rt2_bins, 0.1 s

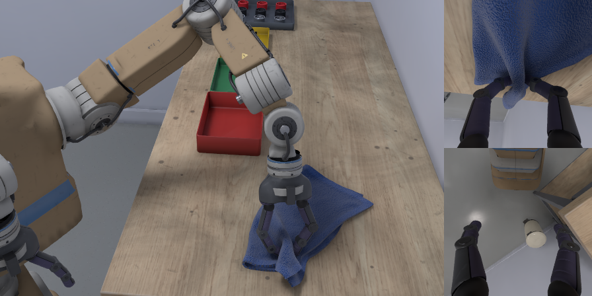R 283 22 968, 0 0 -100, 0 100 0, 126, tips 0 -74 146, 0 74 147. L 426 442 920, 29 -16 -94, 48 88 0, 11, tips 0 16 144, 0 -12 144. Camera 851 -51 1603, -63 51 -58, 63 78 0

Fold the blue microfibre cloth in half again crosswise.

0 128 128 128 128 128 128 0 128 128 128 128 128 128 128 128 128 128 128 128 225 128 128 128 128 128 128
